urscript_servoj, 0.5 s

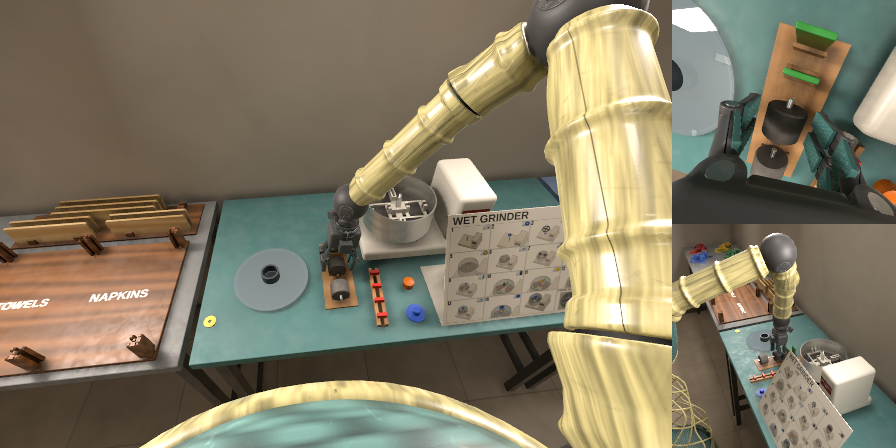R joints 118 17 28 112 -67 -27 64, 654 -74 902, -1 14 -99, 1 -99 -14, 68. Torso joints 765. Base. Camera 130 -10 1614, 69 -8 -72, -12 -99 0
servoj([2.0650, 0.2959, 0.4930, 1.9493, -1.1638, -0.4650, 1.1106])
rq_move(100)
set_torso([0.765])
set_base([0.000, 0.000, 0.0000])

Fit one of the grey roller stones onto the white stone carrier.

servoj([2.0526, 0.2890, 0.4865, 1.9449, -1.1794, -0.4522, 1.1246])
set_base([0.000, 0.000, 0.0001])
